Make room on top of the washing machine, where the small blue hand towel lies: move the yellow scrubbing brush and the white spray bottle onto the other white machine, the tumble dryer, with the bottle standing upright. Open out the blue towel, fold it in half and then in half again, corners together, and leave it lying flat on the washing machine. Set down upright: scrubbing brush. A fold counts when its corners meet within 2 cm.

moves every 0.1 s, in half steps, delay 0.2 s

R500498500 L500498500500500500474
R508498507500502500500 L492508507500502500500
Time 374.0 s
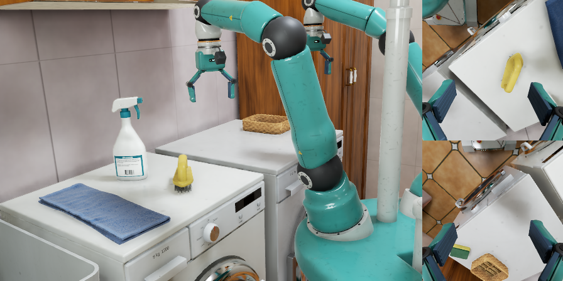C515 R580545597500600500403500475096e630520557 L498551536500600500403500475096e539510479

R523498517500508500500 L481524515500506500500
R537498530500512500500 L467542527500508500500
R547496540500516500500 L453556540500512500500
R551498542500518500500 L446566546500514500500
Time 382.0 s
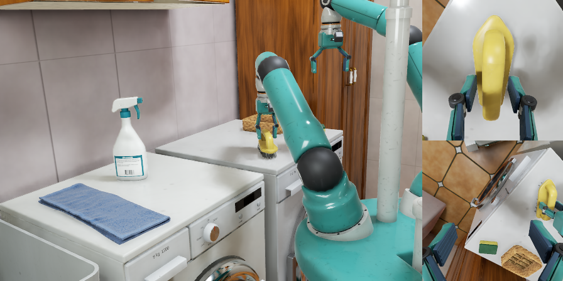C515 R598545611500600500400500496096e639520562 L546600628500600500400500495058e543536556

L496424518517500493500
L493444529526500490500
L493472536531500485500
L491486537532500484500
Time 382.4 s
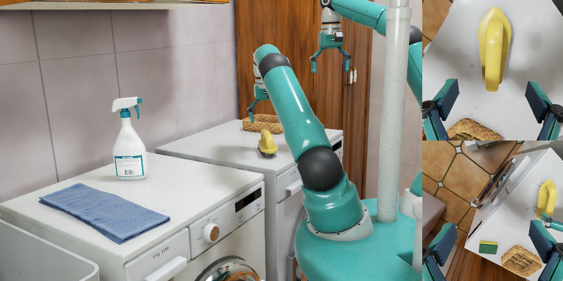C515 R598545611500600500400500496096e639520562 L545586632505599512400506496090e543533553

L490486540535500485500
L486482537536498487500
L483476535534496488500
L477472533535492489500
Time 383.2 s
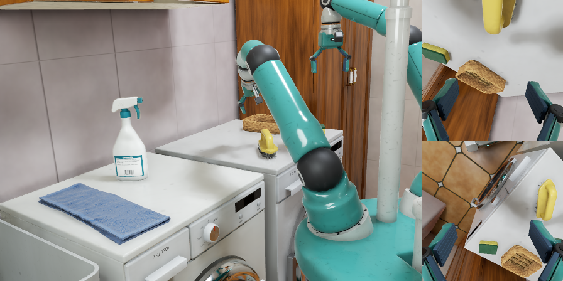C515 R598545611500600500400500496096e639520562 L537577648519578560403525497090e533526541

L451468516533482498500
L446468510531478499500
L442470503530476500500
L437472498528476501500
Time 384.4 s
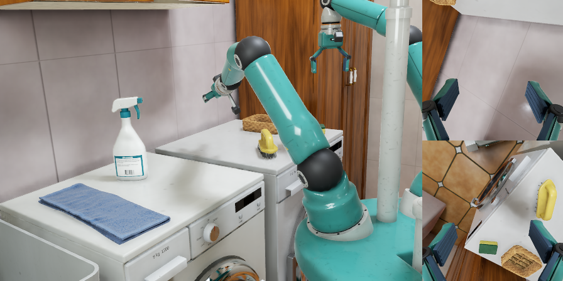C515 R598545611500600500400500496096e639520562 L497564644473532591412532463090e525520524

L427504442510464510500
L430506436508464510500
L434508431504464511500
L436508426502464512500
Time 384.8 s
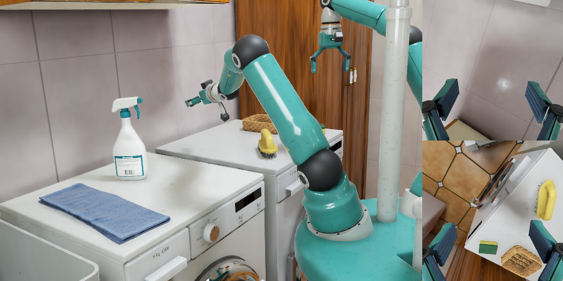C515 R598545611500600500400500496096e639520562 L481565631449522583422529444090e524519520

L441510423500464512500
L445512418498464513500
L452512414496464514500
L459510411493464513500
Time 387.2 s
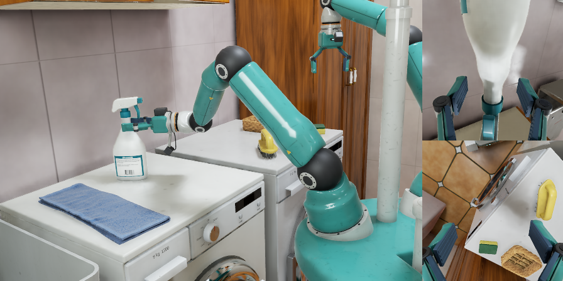C515 R598545611500600500400500496096e639520562 L429574577402503517483500401062e512526518

L494498501500502500460
L499496498500500500460
L499498498502500499467
hold
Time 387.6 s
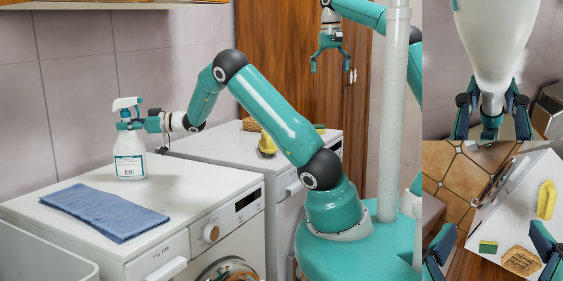C515 R598545611500600500400500496096e639520562 L426574578402503517483500401031e511527519

L497498499500500500500
hold
L496494500
L497484499
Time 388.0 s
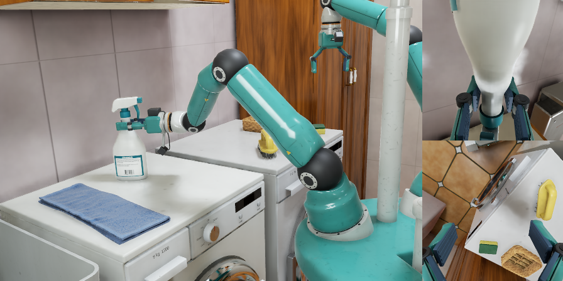C515 R598545611500600500400500496096e639520562 L426574578402504517483500401031e511527519

L499470498
L502460499
L503462498
L503472498
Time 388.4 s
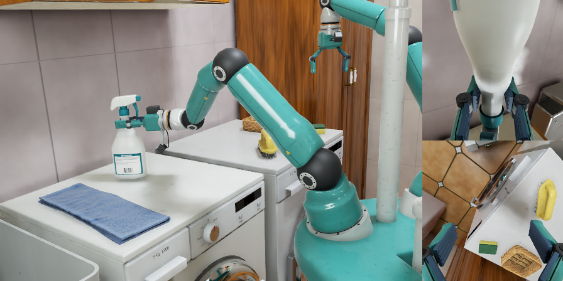C515 R598545611500600500400500496096e639520562 L425571578402504517483500401031e512526517

hold
hold
L501494497
hold
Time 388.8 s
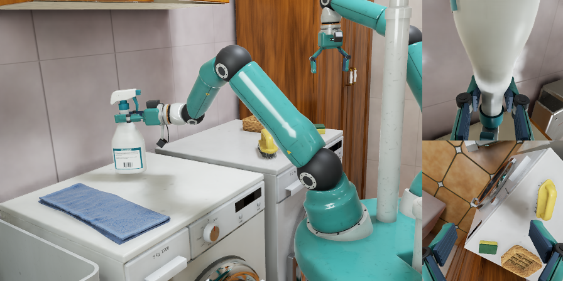C515 R598545611500600500400500496096e639520562 L425568578402504517483500401031e513525517

hold
hold
L503492496
hold
hold
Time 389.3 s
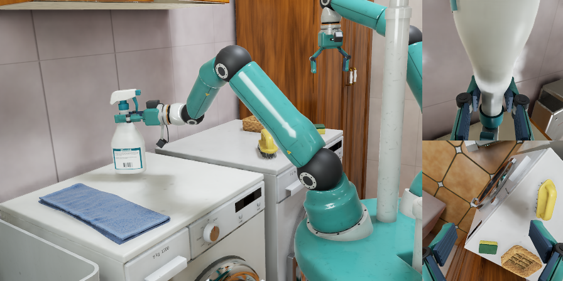C515 R598545611500600500400500496096e639520562 L425568578402504517483500401031e513525516

hold
L516494516500506500500
L534494536500514500500
L554492555500522500500
L563490568501526502500
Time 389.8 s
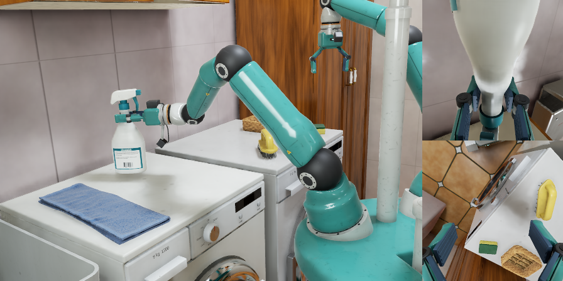C515 R598545611500600500400500496096e639520562 L427568581402504520480500402031e514525517

L569492574501528502500
L571494577500530500500
L572494579500532500500
L572492579500532500500
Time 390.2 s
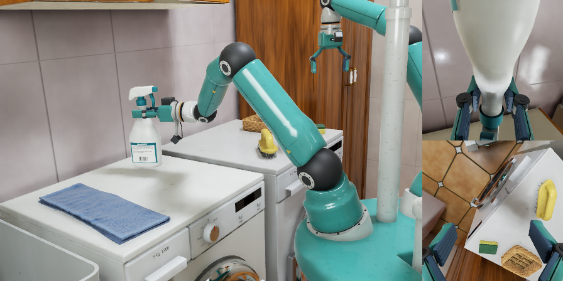C515 R598545611500600500400500496096e639520562 L441568596408503539461500408031e517523519

L572494576498530501500
L572494576498530501500
L572494576500532500500
L571492577501530502500
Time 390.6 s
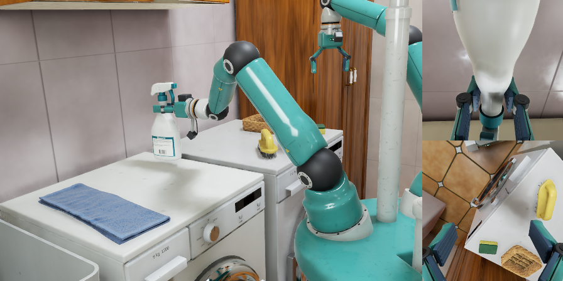C515 R598545611500600500400500496096e639520562 L457568613420504559441500419031e519523523

L572492576501530502500
L572492576500530500500
L572492576500532500500
L572492576500532500500
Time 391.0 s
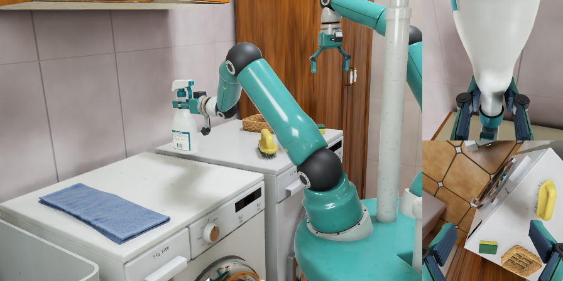C515 R598545611500600500400500496096e639520562 L472568631435503576424501435031e521525529

L571492575498530501500
L567494570499528503500
L550508552501522502500
L530522529500514500500
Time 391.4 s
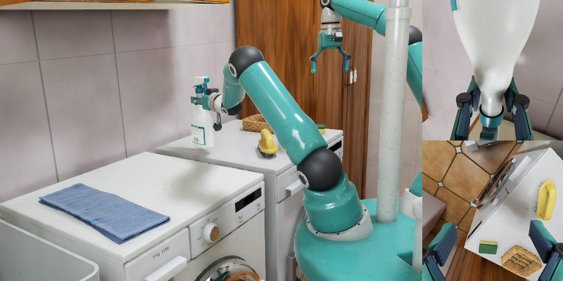C515 R598545611500600500400500496096e639520562 L488568648454504589411500454031e523528536

L512524509
L502516499
L500506496
L498498497
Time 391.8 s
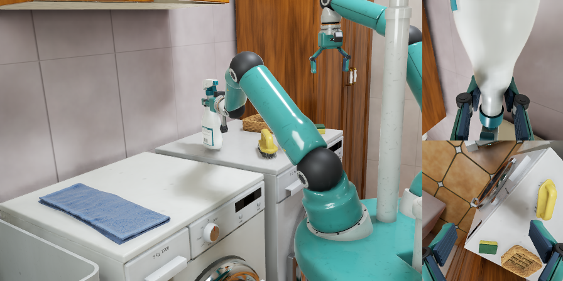C515 R598545611500600500400500496096e639520562 L494573654462504593407500462031e522531540

hold
hold
L501496497500500500540
L503496496500500500540
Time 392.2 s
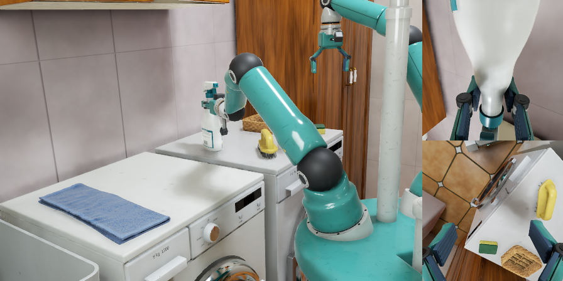C515 R598545611500600500400500496096e639520562 L494574654462504593407500462031e522532541

L503498496500500500540
L503502494498500501539
L509502475
L518498451500500500500
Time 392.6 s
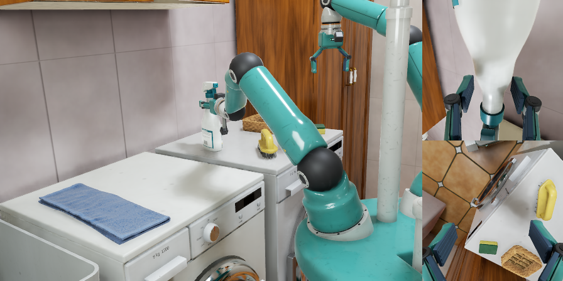C515 R598545611500600500400500496096e639520562 L494574654462503593407500462066e522531540

L527496425
L524496411497498499460
L487500416491494500460
L444504428487490501460
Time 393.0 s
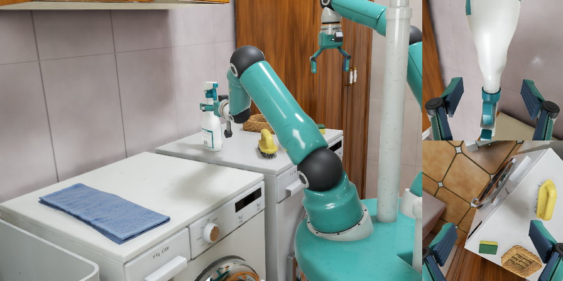C515 R598545611500600500400500496096e639520562 L499574639462504592408500462080e523524530

L411508444481488499500
L398506456481488499460
L397504459481488499500
L398504454479488500500
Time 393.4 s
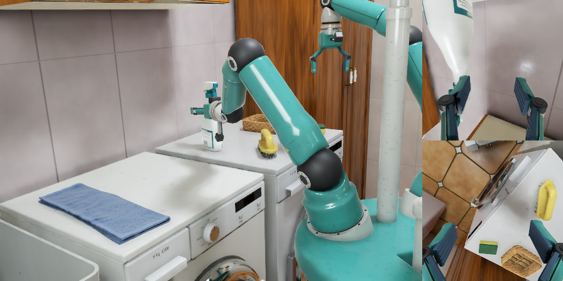C515 R598545611500600500400500496096e639520562 L482575626455515588411495455049e520521520

L404506446478488498500
L409504439480486497500
L412506432480486497500
L416506428479488496500
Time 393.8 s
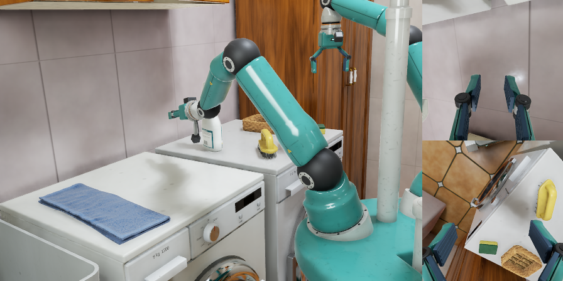C515 R598545611500600500400500496096e639520562 L460577615447528580415488448034e517521514

L420508423478490494500
L425510418478490494500
L427512415478488494500
L432512412478488494500
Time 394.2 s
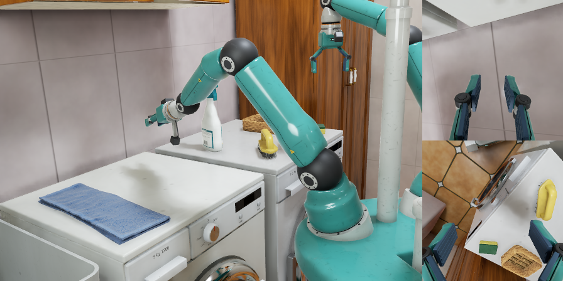C515 R598545611500600500400500496096e639520562 L443580599443543570419483444034e516521508

L439514408479490491500
L443516401478490489500
L447518397477490488500
L453520396477490488500
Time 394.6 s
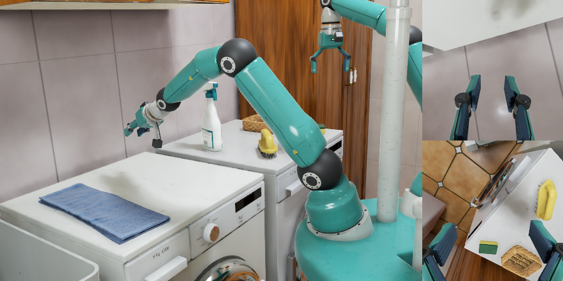C515 R598545611500600500400500496096e639520562 L429583579441557557422478441034e514521503

L459520394479490487500
L467522392478490485500
L475522393479490482500
L479522393479490482500
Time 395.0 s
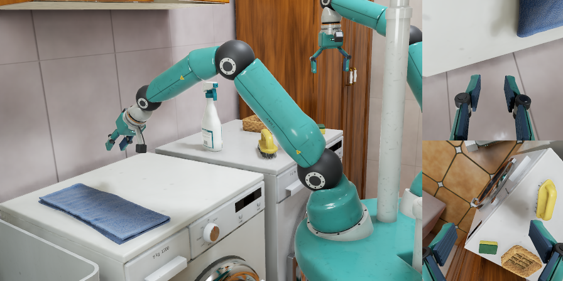C515 R598545611500600500400500496096e639520562 L420588556445571543424477440034e513522499

L485524391480490481500
L492524392481490478500
L500522393480490477500
L506522391480490477500
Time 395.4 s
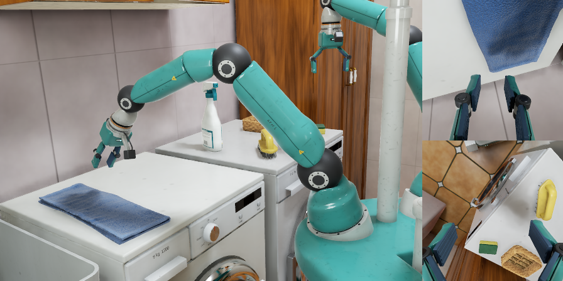C515 R598545611500600500400500496096e639520562 L417593533454584528425479438034e510524496

L512522390484490475500
L517520392485490474500
L523516393485490474500
L528514395485490474500
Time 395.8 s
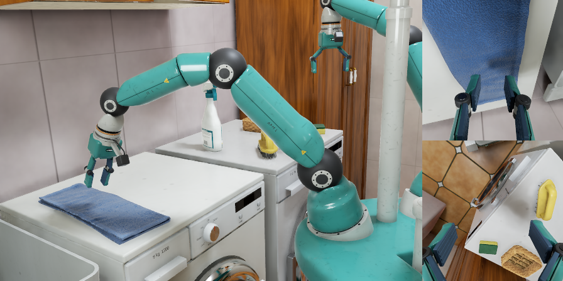C515 R598545611500600500400500496096e639520562 L419598509469594514426485435034e507526492

L536512395489490472500
L541510397491488471500
L541520406492488473500
L535532423492492477500
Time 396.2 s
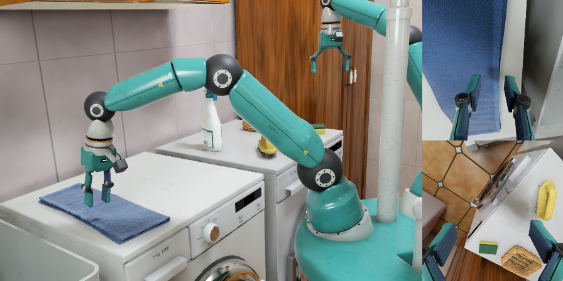C515 R598545611500600500400500496096e639520562 L427601486489599504429495430034e504529487

L521544456494496485500
L507550484
L502544499
L501530502
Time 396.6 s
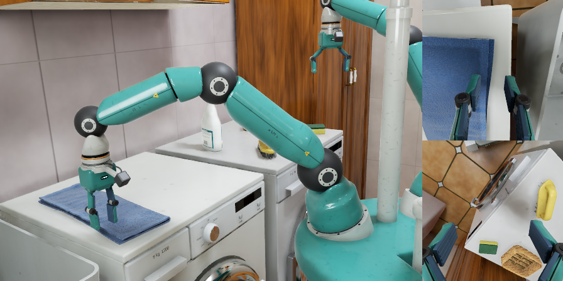C515 R598545611500600500400500496096e639520562 L432611475500600500432500427034e501533484

L498512501
L500502500
hold
hold
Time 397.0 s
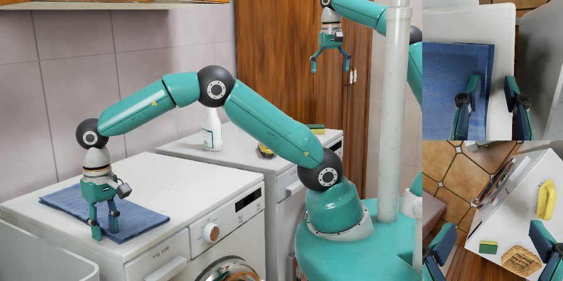C515 R598545611500600500400500496096e639520562 L432615475500600500432500427034e500534483

L502492503
L506486506
L506494506
L505502504500500500492
L505504504
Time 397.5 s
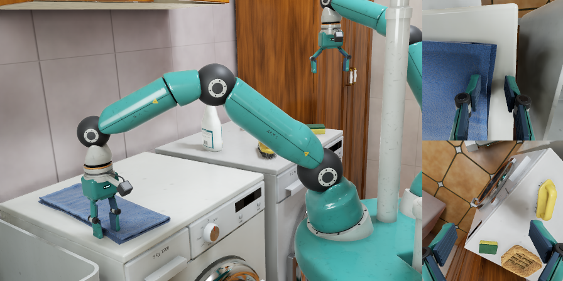C515 R598545611500600500400500496096e639520562 L433613476500600500432500427034e501533484

L506500506500498500483
L507498508
L506498506500500500482
L506498506
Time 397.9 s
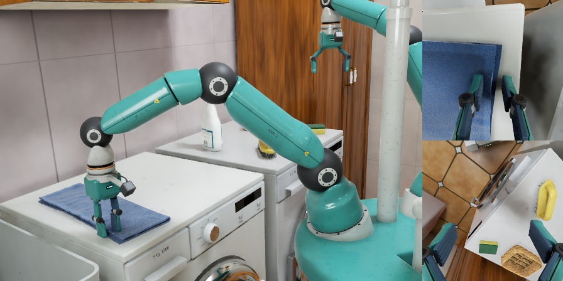C515 R598545611500600500400500496096e639520562 L434614477500600500432500426017e502532484

L506498506500500500494
L506500506
L505500504
L504500503502500499500
